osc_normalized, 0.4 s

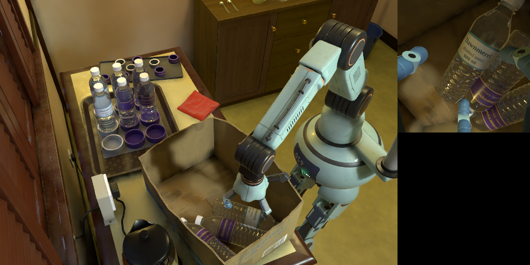R 459 170 107, -11 -10 -99, 70 70 -15, 99, tips 0 -58 146, 50 29 146, -49 28 147. Base. Camera 835 645 1021, -28 -62 -73, -91 41 0

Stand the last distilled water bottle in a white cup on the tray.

[-0.032, -0.100, -0.178, -0.007, 0.002, 0.011, -0.39, 0.000, 0.000, 0.000, 0.000, 0.000, 0.000, 0.000, 0.000, 0.000, 0.000, 0.000, 0.000]
